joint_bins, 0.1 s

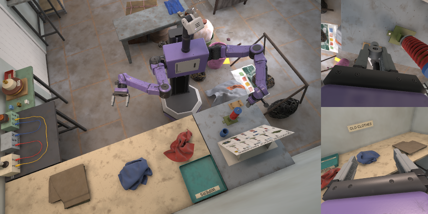R joints 99 -11 -95 136 -75 145 -153, 385 -561 318, 96 -24 -10, -24 -97 4, 94. L joints 128 65 54 92 70 108 2, 515 406 162, 0 0 -100, 27 -96 0, 31. Torso joints 679. Base. Camera 995 -277 1488, -41 0 -91, 17 98 -8

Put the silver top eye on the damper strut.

128 128 128 128 128 128 128 255 130 118 131 122 131 135 136 0 128 128 128 128
